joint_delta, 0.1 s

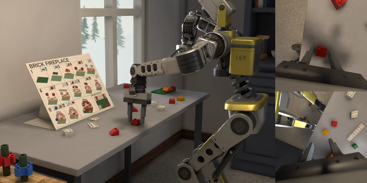R joints 112 25 -92 134 -70 82 -24, 240 -50 182, 0 0 -100, 75 66 0, 50. L joints 107 101 -125 124 -109 80 116, 277 441 22, 0 12 -99, 100 -1 0, 50. Torso joints 309. Base. Camera -439 1731 479, 47 -86 -22, -88 -48 0

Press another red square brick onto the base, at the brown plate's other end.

L496500502501500498501500 B500500500
